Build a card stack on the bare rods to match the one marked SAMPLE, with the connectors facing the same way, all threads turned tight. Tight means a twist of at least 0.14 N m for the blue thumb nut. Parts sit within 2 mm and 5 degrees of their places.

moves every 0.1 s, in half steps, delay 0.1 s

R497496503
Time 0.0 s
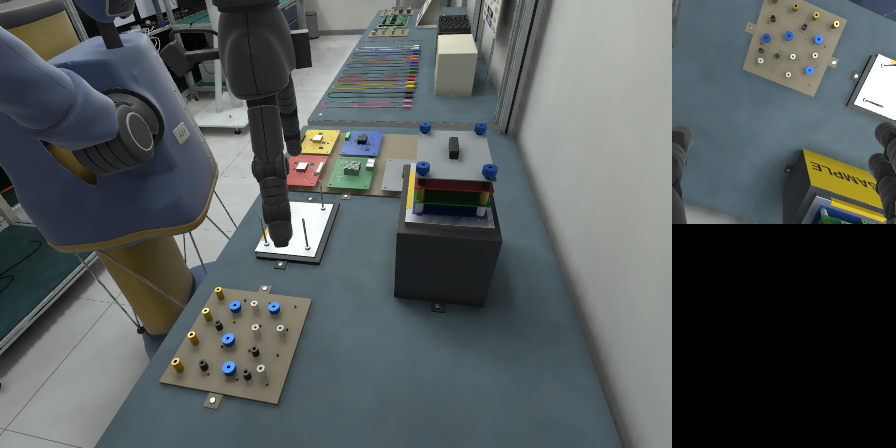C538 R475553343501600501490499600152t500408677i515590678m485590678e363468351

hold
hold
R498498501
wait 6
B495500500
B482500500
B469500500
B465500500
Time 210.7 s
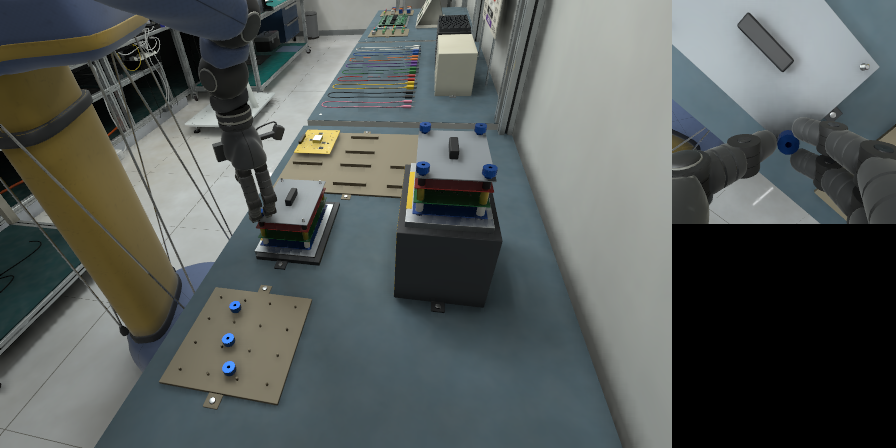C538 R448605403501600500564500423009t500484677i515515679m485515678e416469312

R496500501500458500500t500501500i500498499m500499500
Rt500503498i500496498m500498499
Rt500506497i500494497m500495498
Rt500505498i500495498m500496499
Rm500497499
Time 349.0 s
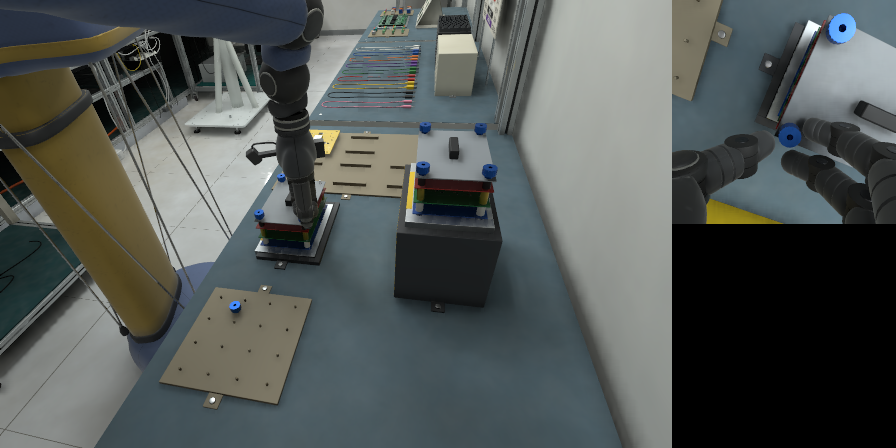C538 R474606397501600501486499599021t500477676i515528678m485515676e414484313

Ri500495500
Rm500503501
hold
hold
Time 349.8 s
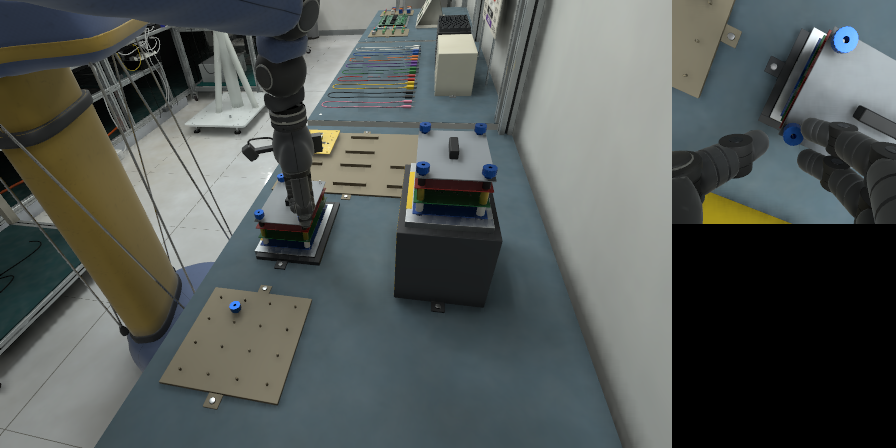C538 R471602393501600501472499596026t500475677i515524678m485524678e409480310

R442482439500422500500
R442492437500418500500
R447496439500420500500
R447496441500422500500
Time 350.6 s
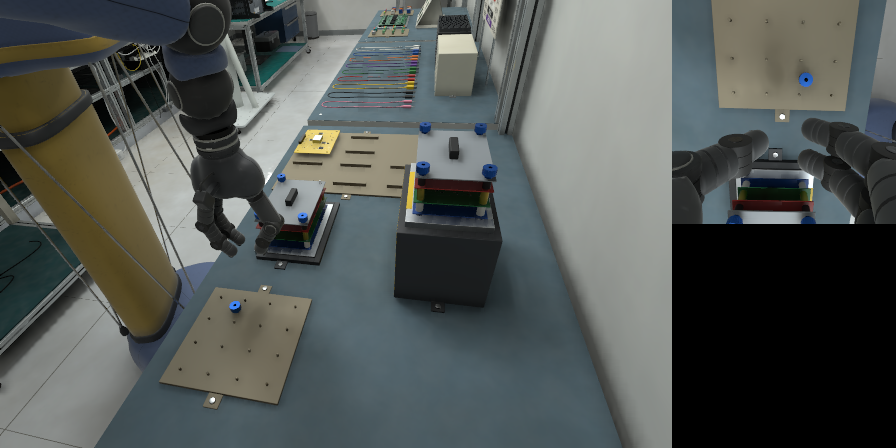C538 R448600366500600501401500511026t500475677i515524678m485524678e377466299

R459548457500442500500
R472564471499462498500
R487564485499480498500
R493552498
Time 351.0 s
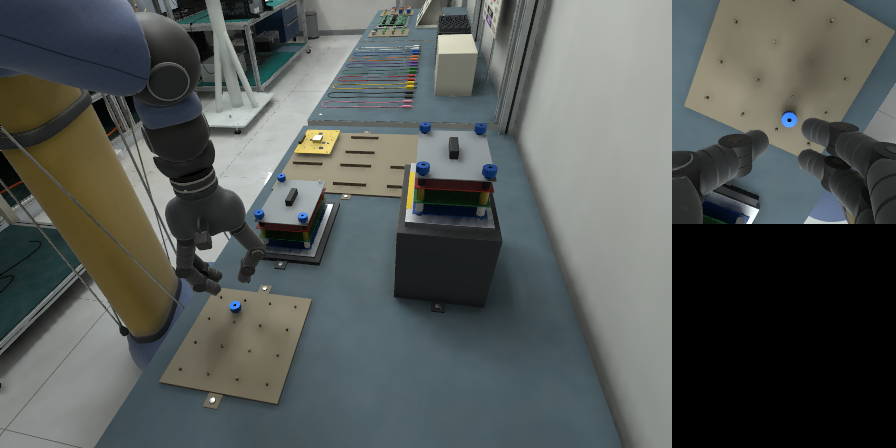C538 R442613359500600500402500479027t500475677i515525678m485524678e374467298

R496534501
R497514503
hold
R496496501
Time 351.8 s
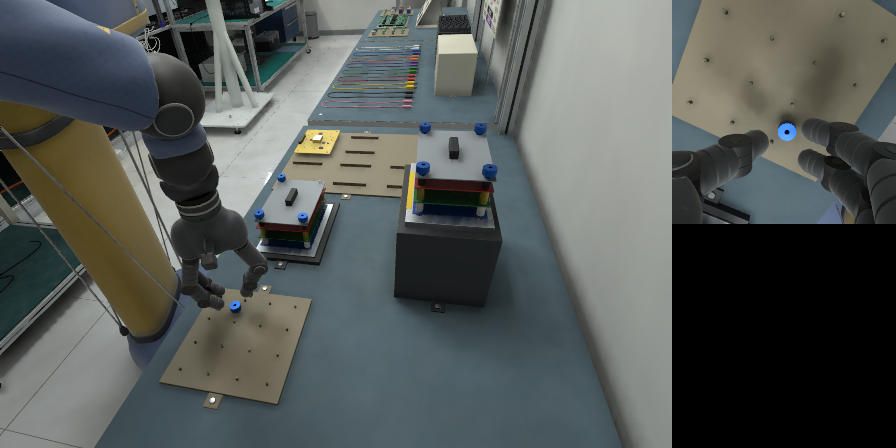C538 R441619359500600500402500479027t500475677i515525678m485524678e376469299

R499522503
R499524503
R498522501
R498514501
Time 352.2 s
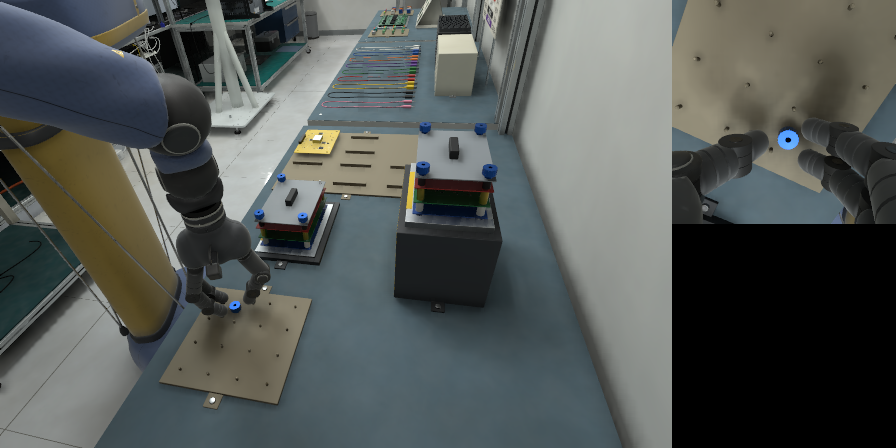C538 R442625359500600500402500479027t500475677i515525678m485524678e379471299

R499506503
hold
hold
Rt500505500i500495500m500495500
hold
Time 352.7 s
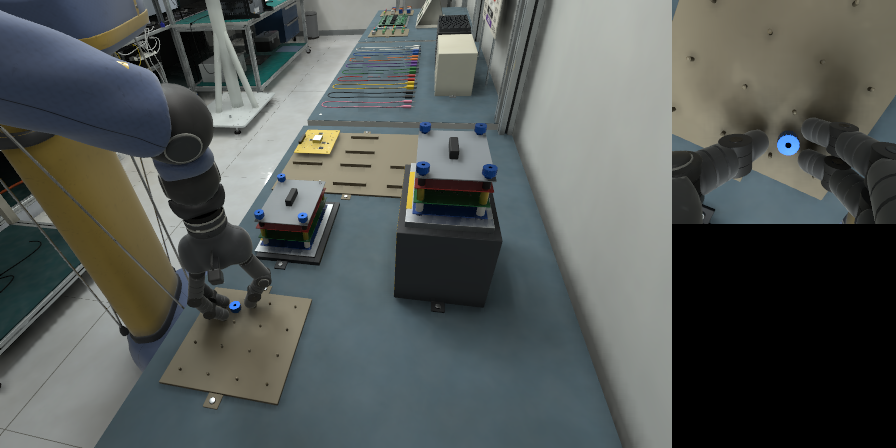C538 R442626359500600500402500479026t500475677i515524678m485524678e379472299

Rt500505500i500495500m500495500
Rt500505500i500495500m500495500
Rt500505500i500495500m500495500
Rt500505500i500495500m500495500
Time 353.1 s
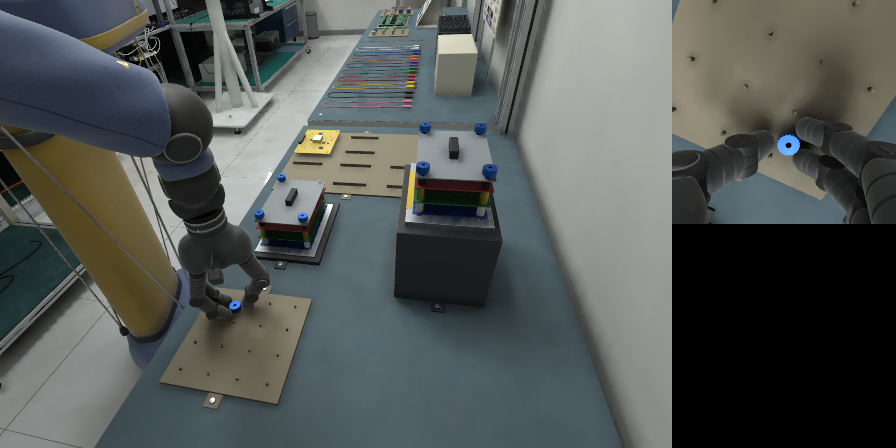C538 R442626359500600500402500479013t500482677i515518678m485518678e379472299

Rt500502500i500495500m500498500
Rt500499500i500495500m500500499
Ri500495500
Rt500503499i500499499m500497499
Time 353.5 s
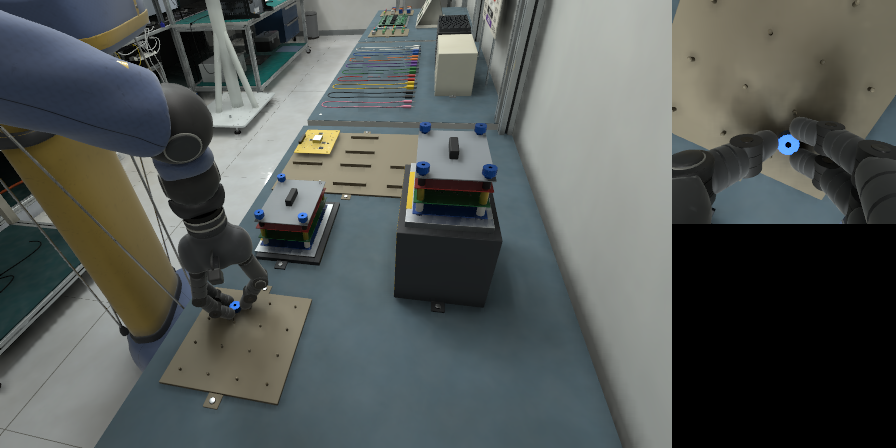C538 R442626359500600500402500479009t500483677i515513678m485516678e379472299

Rt500507498i500498498m500495499
Rt500506498
Ri500497499
Rt500505498i500496499m500495498
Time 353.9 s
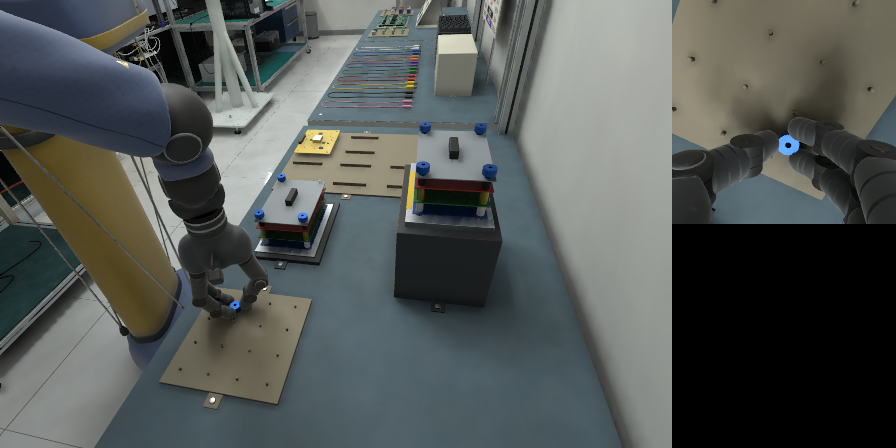C538 R442626359500600500402500479007t500484677i515513678m485516678e379472299

Rm500494498
hold
hold
R499480503
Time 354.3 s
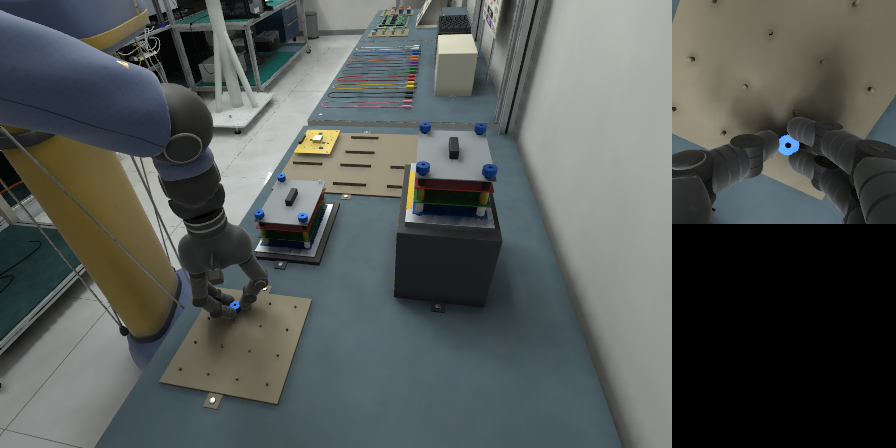C538 R442626359500600500402500479007t500484677i515512678m485515678e379472299

R499460503t500506498
R499442503
R497428503500498500500
R504422513500488500500m500494498
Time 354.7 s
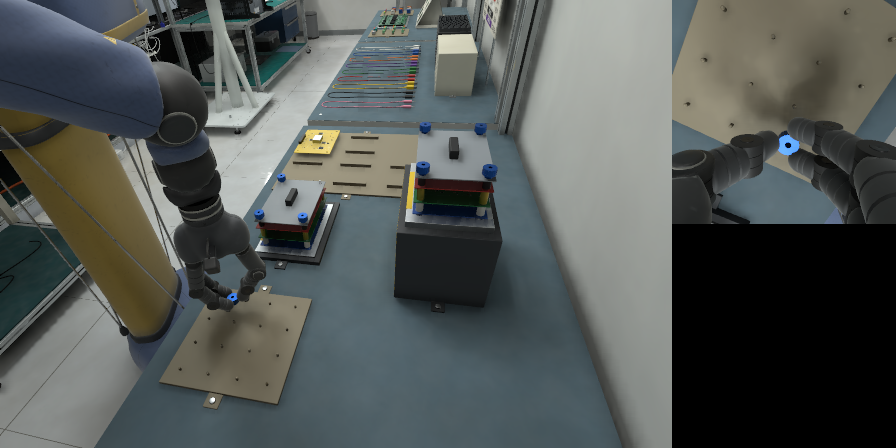C538 R442617359501600500402501479006t500485677i515512678m485515678e374467298

R513424527501478502500t500507497i500495498m500493497
R524436547501460502500
R532450565500444500500
R538466578500432500500m500493498e566526514
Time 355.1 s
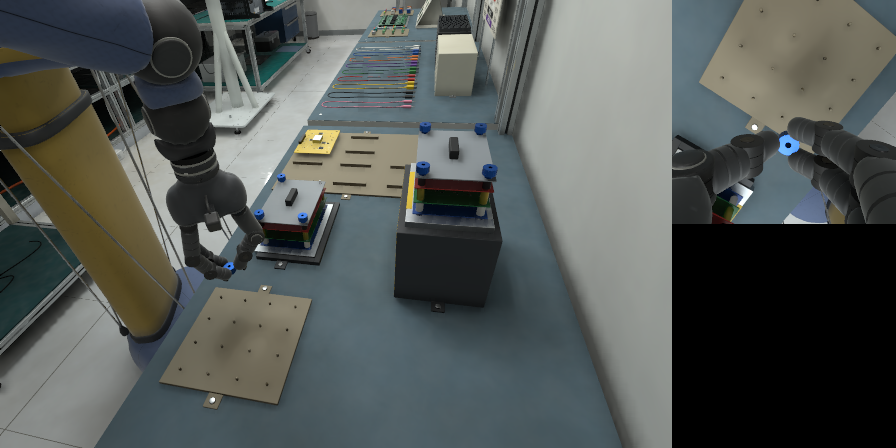C538 R445602366501600501410501457006t500485676i515512678m485515678e377467299

R543480587501424502500e587530522
R549486600501412502500
R547492598498416501500
R544498595500418500500
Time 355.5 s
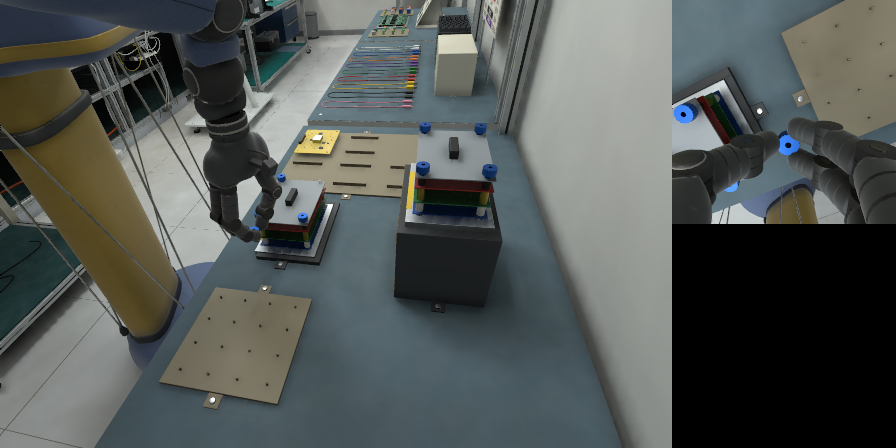C538 R455599385500600501447501415006t500485676i515512678m485515678e398475305

R543498593500418500500
R542498591500420500500
R545498593500420500500e594526551
R544498591500420500500e591520554
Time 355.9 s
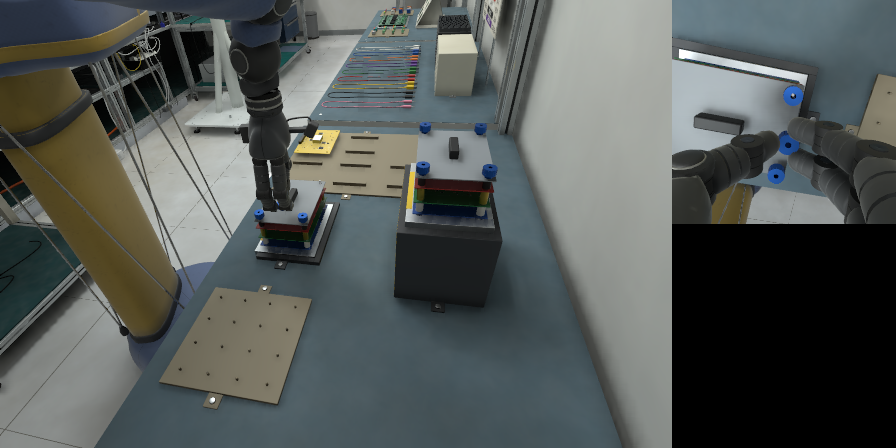C538 R465599405499600500507500400006t500485676i515512678m485515678e420482316

R544498589500422500500e586520556
R539500586502426499500e582506558
R536502579502434499500e581478556
R526504561500448500500e571466551
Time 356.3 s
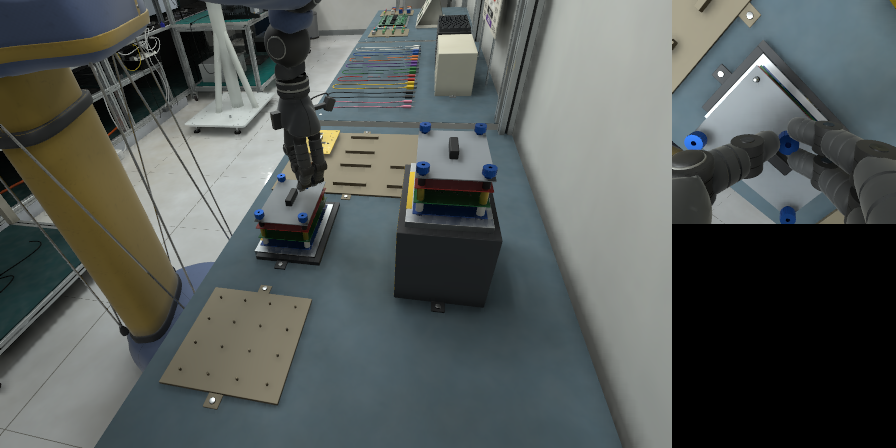C538 R474599424499600500561501420006t500485676i515512678m485515678e440483330

R517508539500466500500e547470533
R506504519502484499500e517486513
Re500494500
hold
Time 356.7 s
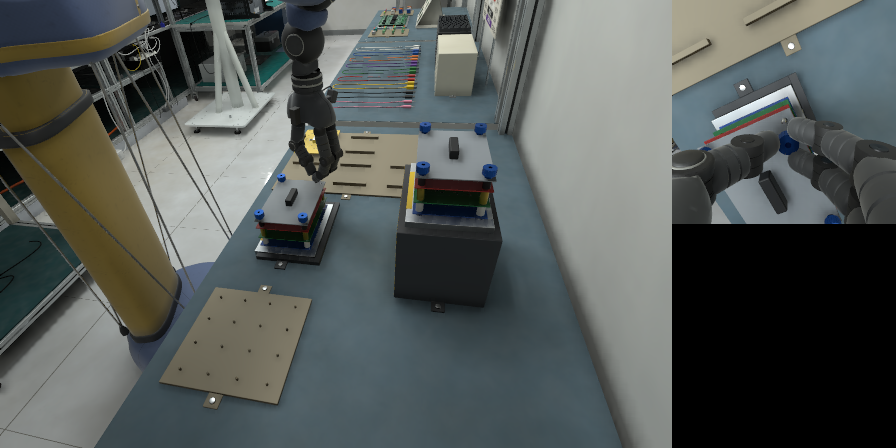C538 R478601431499600500576501435006t500485676i515512678m485515678e446478335

hold
hold
R500500506499500498500
R499502509i500496499m500492497e509490510
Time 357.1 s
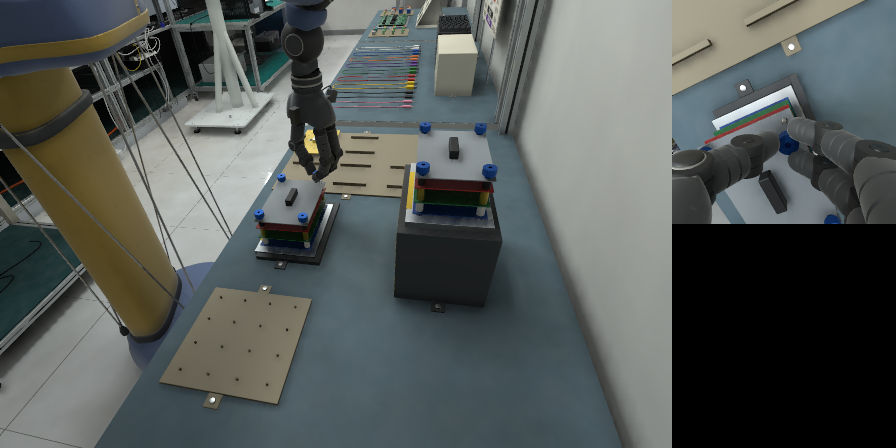C538 R478601431499600500576501435006t500485676i515512678m485515678e447478335

R499502511497500499500e516482512
R501500510e514486512
R501500510497500499500
R499502509
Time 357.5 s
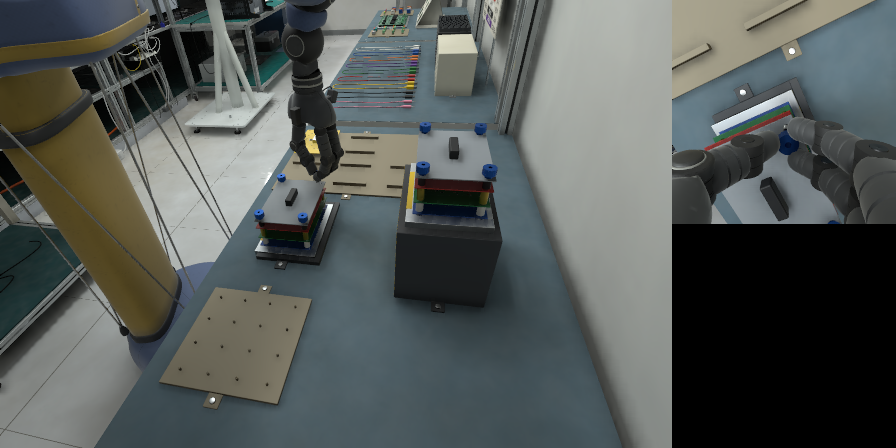C538 R478602433500600499576499435006t500485676i515512678m485514678e450476338

R500504506
R499506504
R499506503
R497506503
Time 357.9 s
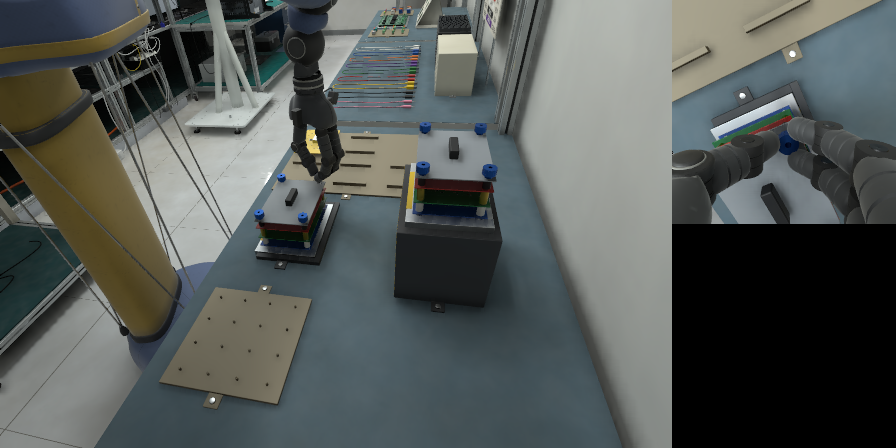C538 R479603434500600498576499435006t500485676i515512678m485514678e451477340

R497506503
R497506503
hold
hold
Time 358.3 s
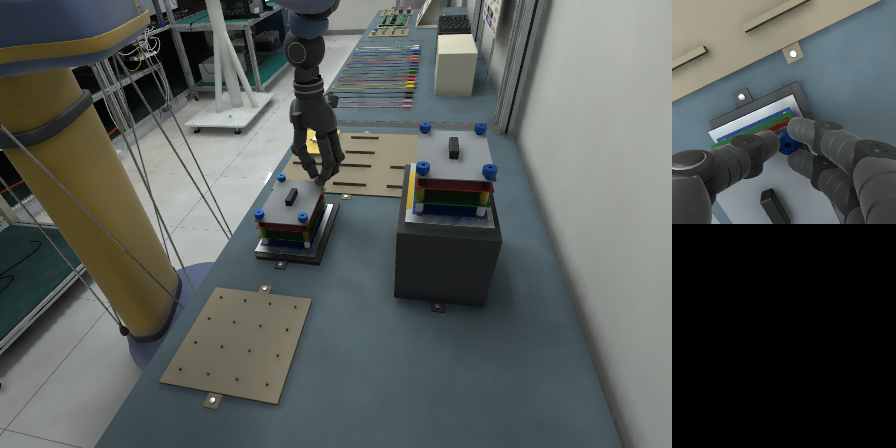C538 R478605434500600498576499435006t500485676i515512678m485514678e451477340

R498498501
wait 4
R499498503500502500500
R499498503502512499500
R499500503504526499500
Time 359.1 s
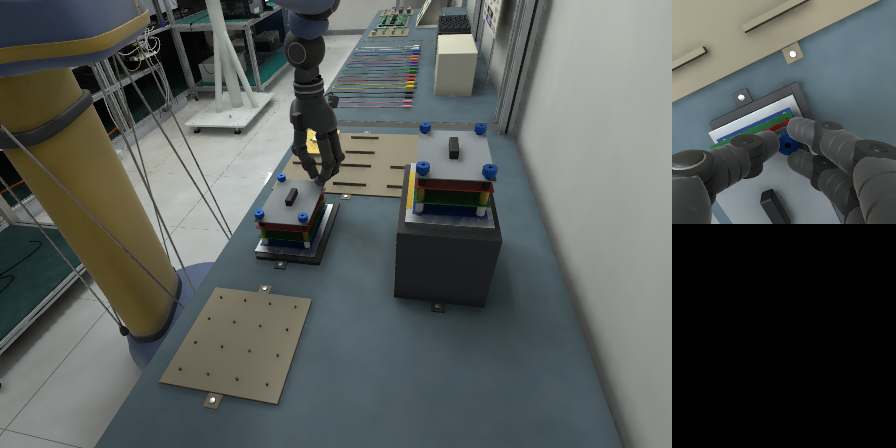C538 R479605434500600499574499432006t500485676i515512678m485514678e451478339

R499500503502554499500
R499500503500580500500
R501500504500594500500
R501500504502596499500e491506492
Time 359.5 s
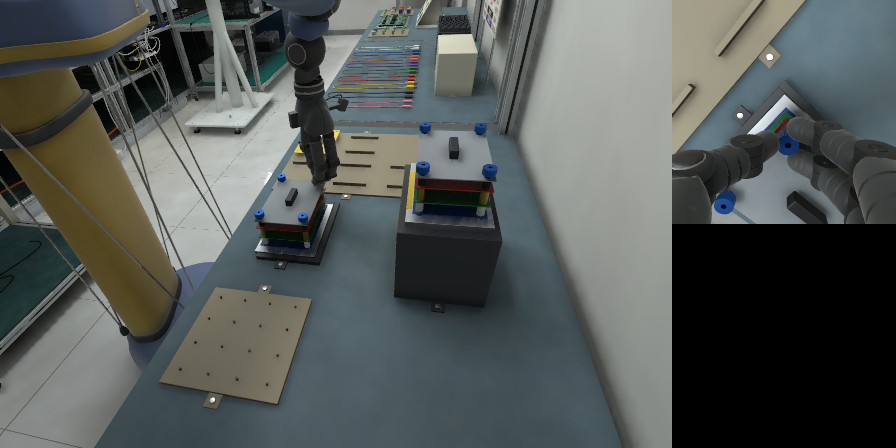C538 R479605434500600500530500404006t500485676i515512678m485514678e449480338

R501500502502596499500
R501498502500594500500
R501498502500596500500
R501500502500596500500
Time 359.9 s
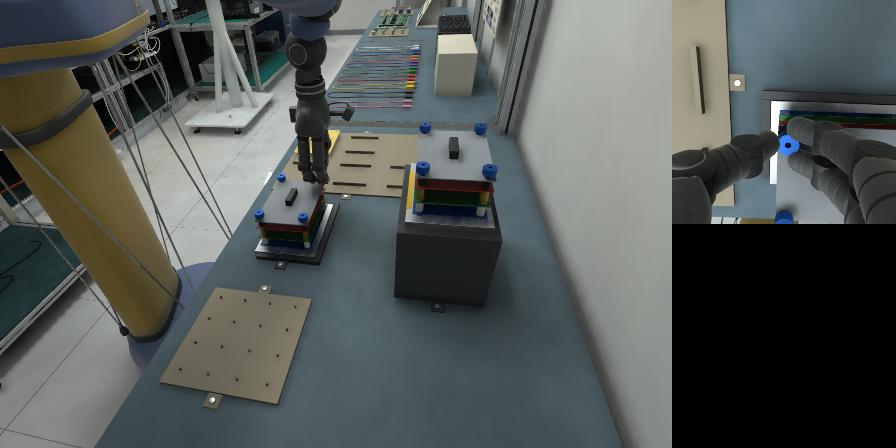C538 R480605434501600501459501409006t500485676i515512678m485514678e448482337

R501500502500596500500e492510494
R500498500500596500500
R498498501500596500500
R498500501500596500500
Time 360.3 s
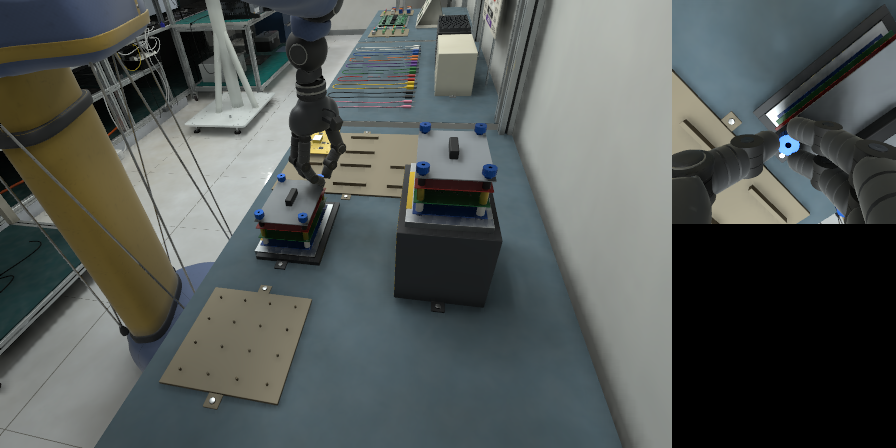C538 R480605433501600501409501458006t500485676i515512678m485514678e447484336

R498500501500596500500e492510496
R498498501499594498500
R498498501499594498500
R498498501500596500500e492510496
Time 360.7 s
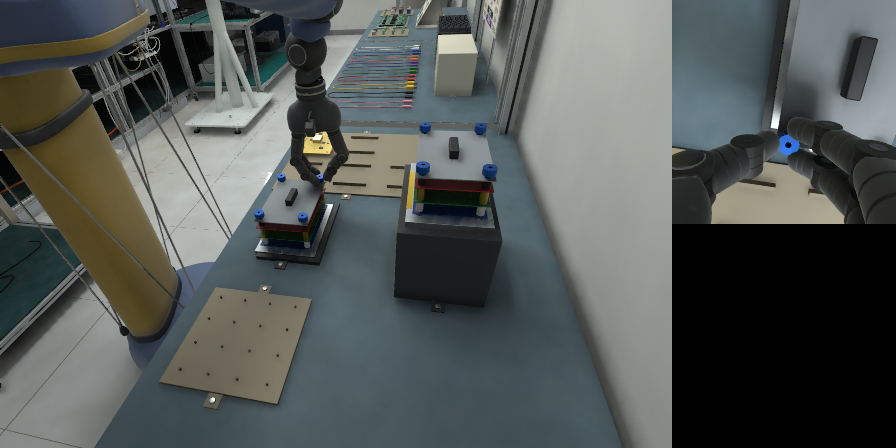C538 R480605433502600500404501528006t500485676i515512678m485514678e445487336

R498498501500596500500
R498498501500596500500
R496498501500596500500e495506497
R496498501500594500500
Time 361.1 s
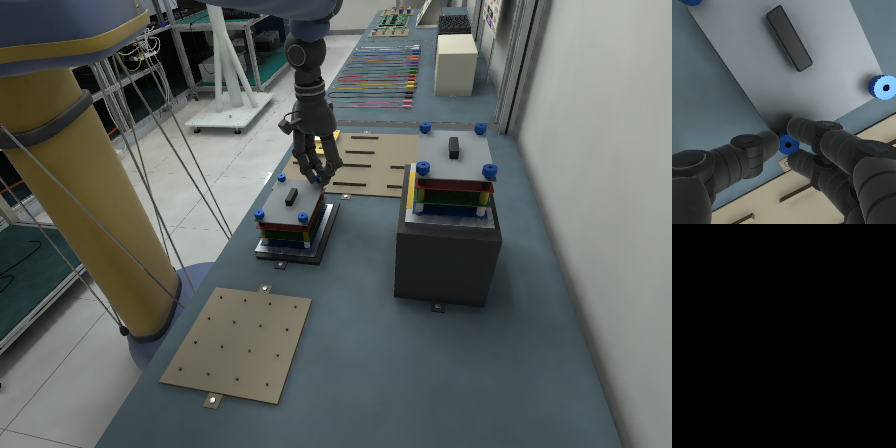C538 R479605432501600500447501585006t500485676i515512678m485514678e445488336

R497498503500596500500
R497498503500596500500
R497498503499594498500e495506497
R497498503499594498500
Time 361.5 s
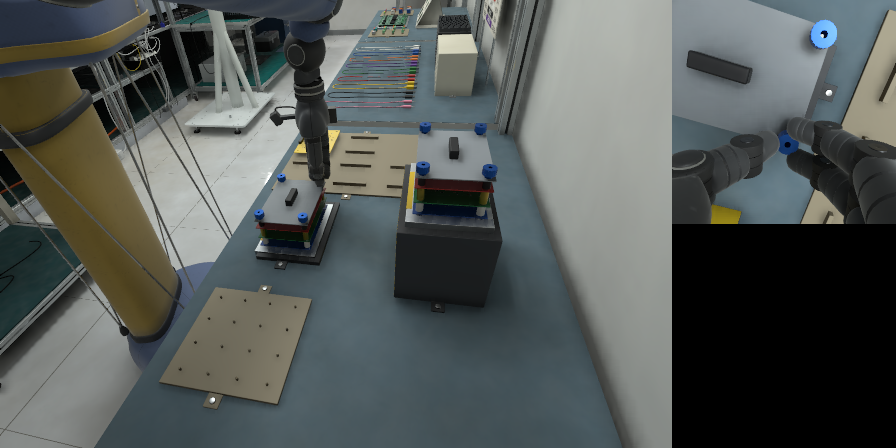C538 R479605432501600500516500599006t500484676i515512678m485514678e444490335

R497498503500594500500
R497498503500594500500
R497498503500596500500e495506497
R497498505500594500500
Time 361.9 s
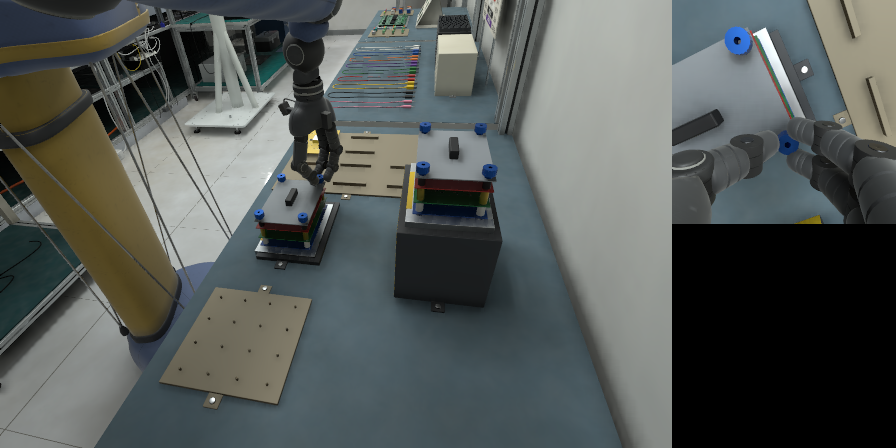C538 R478605433501600500577500564006t500484676i515512678m485514678e443492336

R497498505500594500500t500504499i500498499m500495498
R497498505499596498500t500501500i500499500m500499500
R499498504499592498500t500499500i500501500m500501500e495506497
R499498503500562500500t500498500i500503500m500502500
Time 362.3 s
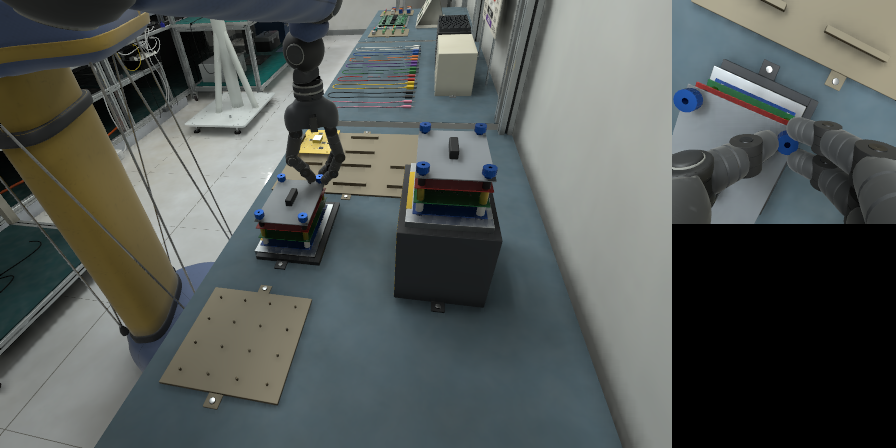C538 R478605433501600500600499498007t500483677i515512678m485514678e443494336

Rt500497500i500504500m500503500
R499498503500504500500t500498499i500504500m500503500
hold
R497498503500496500500i500504500m500501500
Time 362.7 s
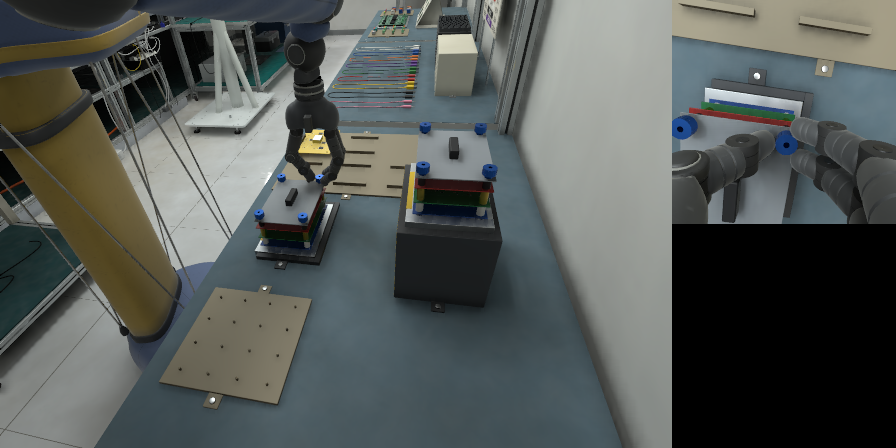C538 R479605433500600500599500487014t500480676i515516678m485518678e443494336

R496496501500466500500i500503500
R497496499500430500500
R497496499500410500500e498490494
R497496499499404498500m500501500
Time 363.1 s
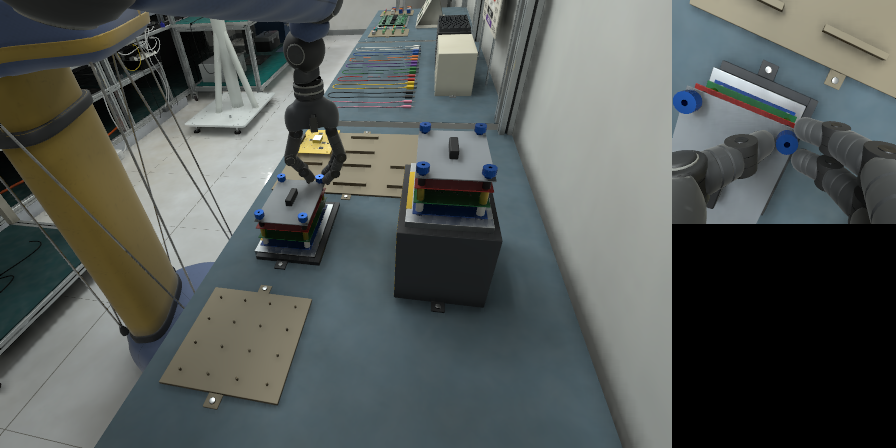C538 R478605433500600500595500531015t500480676i515518678m485518678e443493336

R500494500499406498500
R500496500500406500500e502486499
R500496500498404501500
R500496500500404500500t500500501
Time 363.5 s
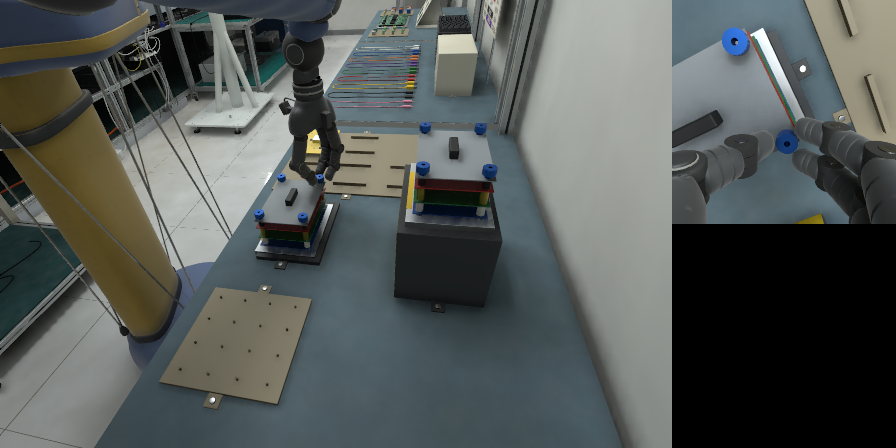C538 R479605432501600499551500586016t500480676i515519678m485519678e444490335

R501496502500406500500
R501496502500406500500
R501498502500406500500e502488499
R501498502500406500500
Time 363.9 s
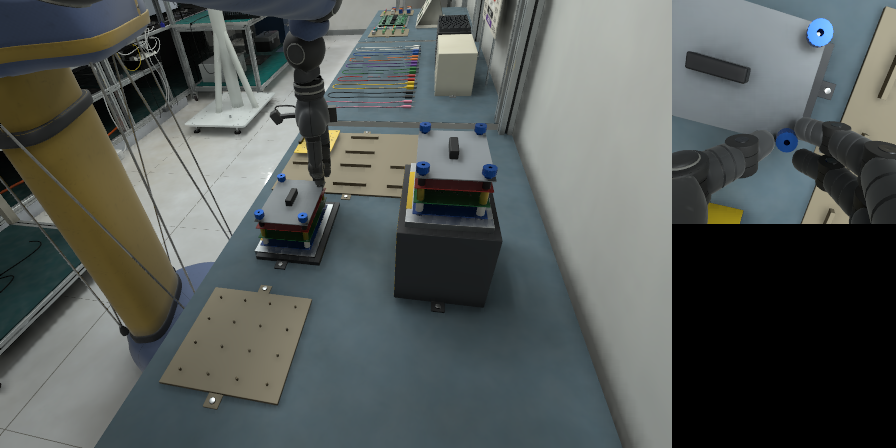C538 R479605432501600500483500599016t500480677i515519678m485519678e444489335

R501498502499404498500
R501496504499404498500
R499496504498406501500e504492501
R499496504498406501500
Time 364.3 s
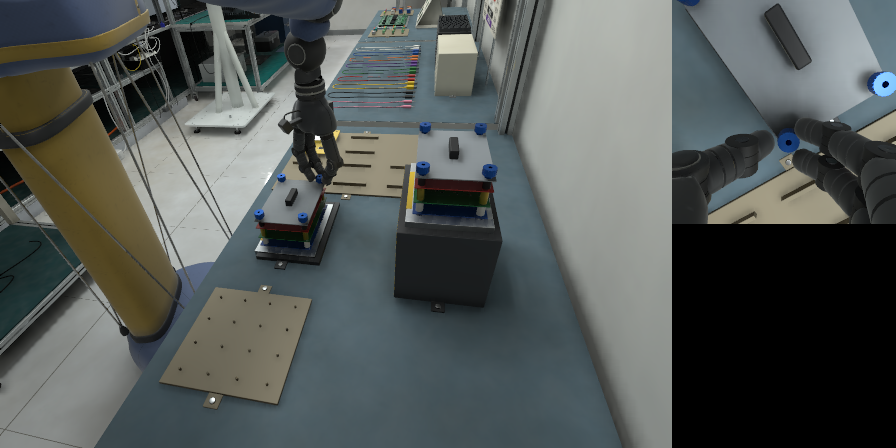C538 R480605433501600500422501562016t500480677i515519678m485519678e445487336

R499498504500406500500e502490499
R499498504500406500500
R497496505500406500500
R495498504500406500500e501488497
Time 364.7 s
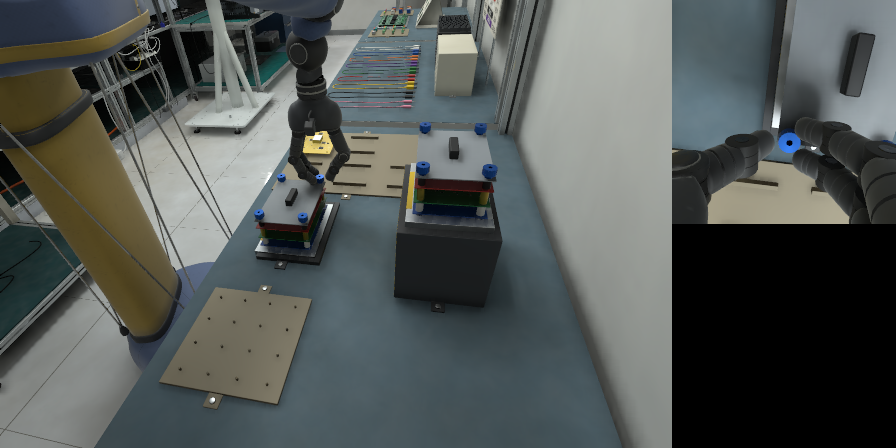C538 R480605433501600501400501495016t500480677i515519678m485519678e446486336

R497498503500406500500
R497496505499406498500
R497496505500406500500
R495496504500406500500e502488499
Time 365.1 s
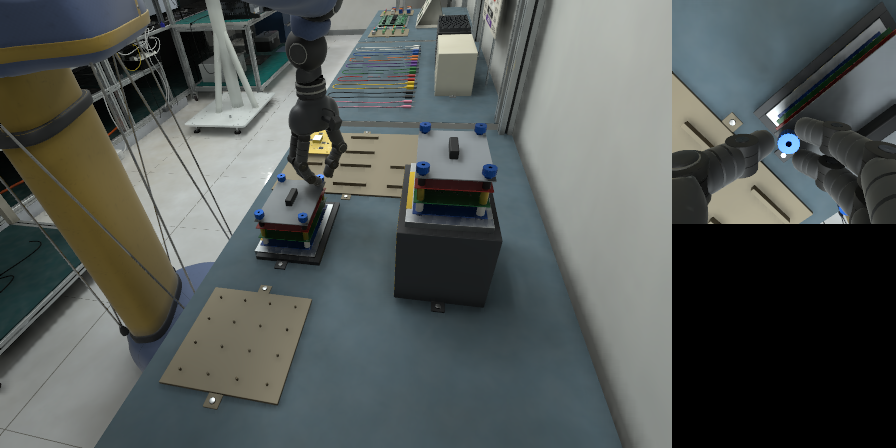C538 R480605434501600501428501431016t500480677i515519678m485519678e447483337

R495498504500406500500
R495498504500406500500
R495496504500406500500
R494496502500404500500e502488499
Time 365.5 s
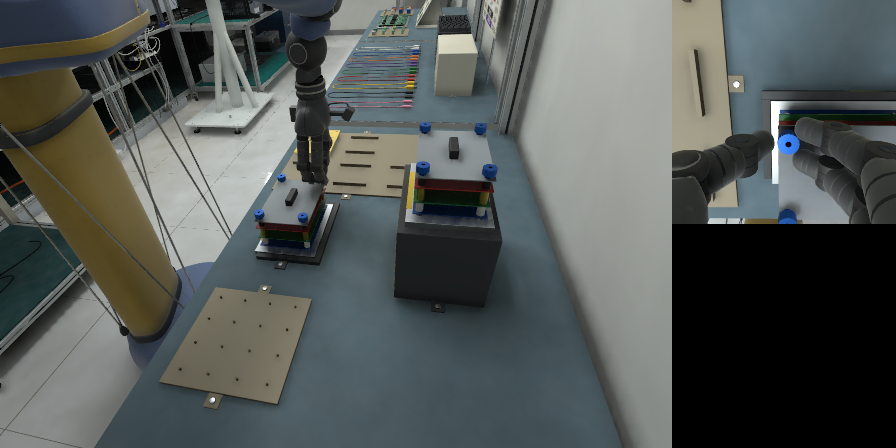C538 R479605434500600501490501400016t500480677i515519678m485519678e448481338

R494498502500404500500
R496500501500406500500t500503500i500498500m500498500
R496500501500406500500t500506500i500495500m500495500e502490499
R496498499500406500500
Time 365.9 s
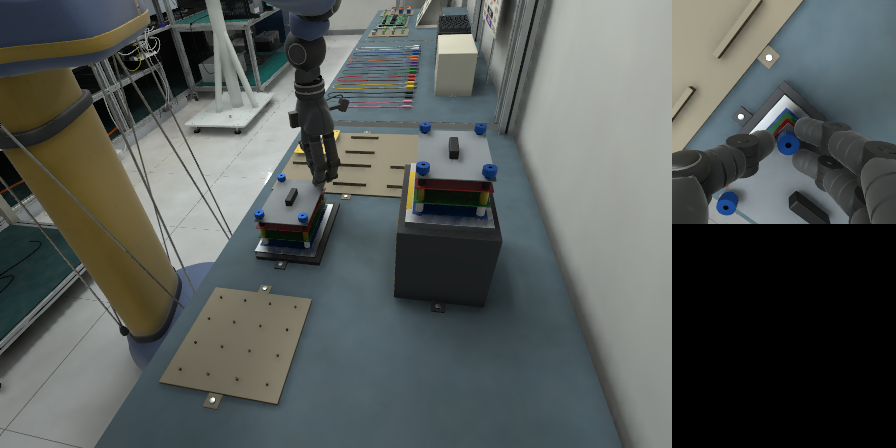C538 R479605434500600500559500419012t500483677i515517678m485517678e450479338

R496498499500422500500t500503500i500495500m500499500
R498498501500458500500t500500499i500495500m500501500
R498498501t500503499i500499500m500499500
Rt500506498i500498499m500496499
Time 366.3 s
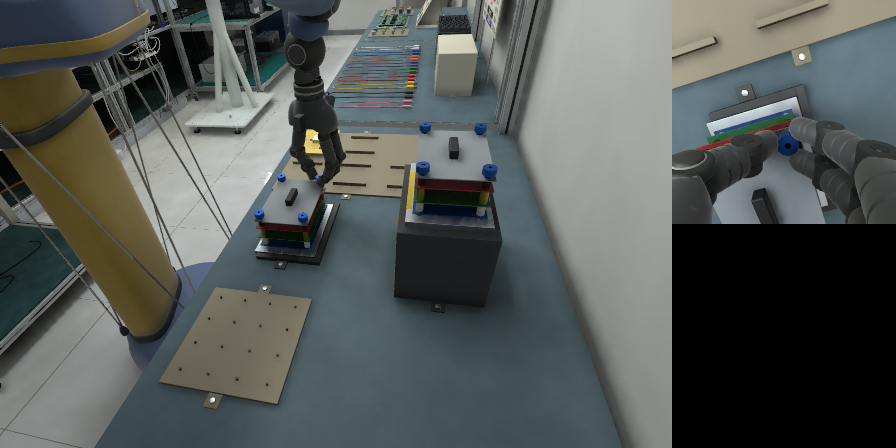C538 R479605434500600500584500446008t500484677i515513679m485516678e450478338

Rt500507498
R499498503500516500500
R499498503500552500500t500506498i500497499m500496499
R501498502500582500500i500497498m500495498e494504496
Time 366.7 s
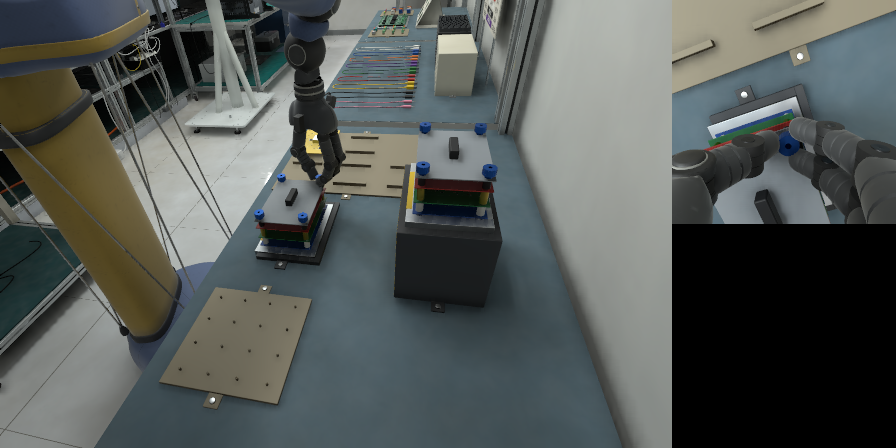C538 R478605434500600501573500432007t500485677i515514678m485515678e449479338

R501498502499592498500t500507497i500496498
R501498504499596498500t500508497i500496498m500495498
R501498502500596500500t500509496m500495498
R501498502500594500500i500495498
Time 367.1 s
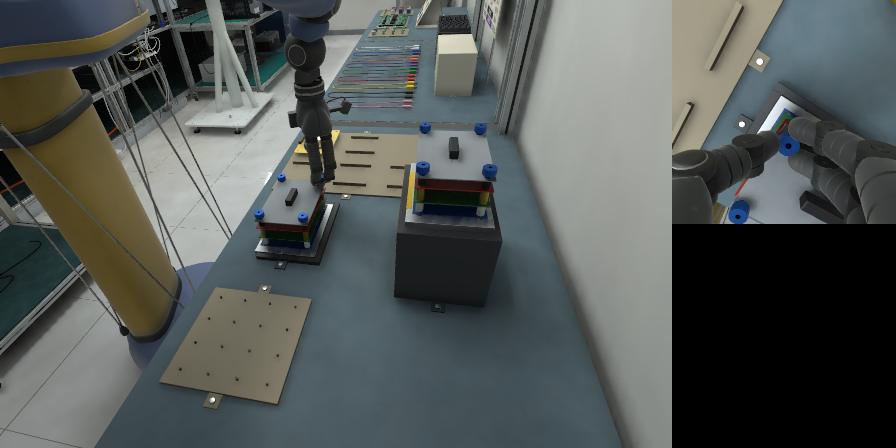C538 R479606434500600501511501401006t500485677i515513677m485515678e449481338

R501498502500596500500e494506496
R500496500500594500500t500508497m500494498
R500496500500594500500
R500496500500594500500
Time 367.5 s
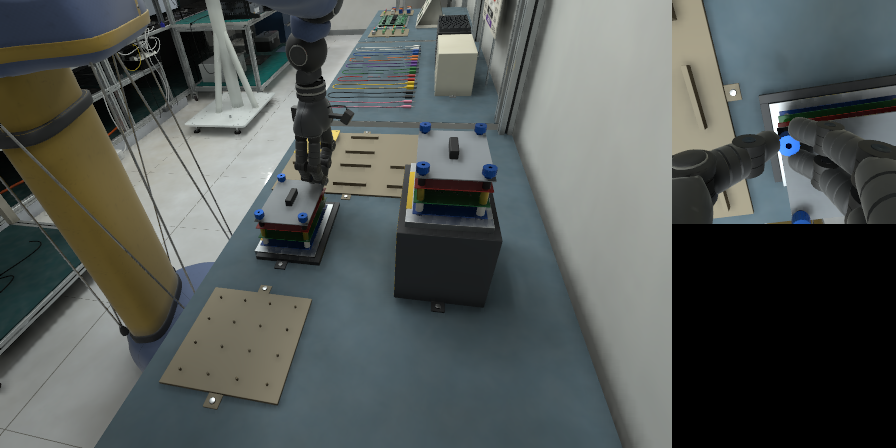C538 R480606434501600501443501418005t500486677i515513677m485515678e447483337

R500496500500594500500
R498498501500596500500e492510496
R498496501500596500500
R498496501500594500500
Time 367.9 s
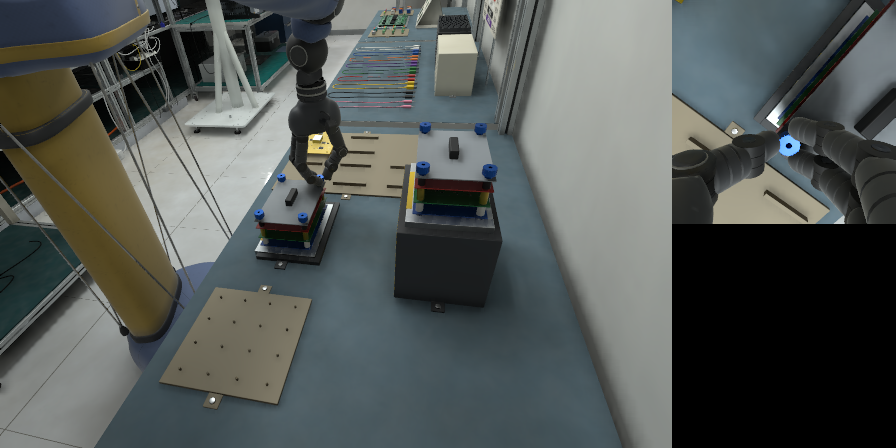C538 R480606433501600501403501476006t500486677i515513677m485515678e446485336

R498498501500594500500e492508494
R498496501500596500500
R496496501500596500500
R496496501500596500500
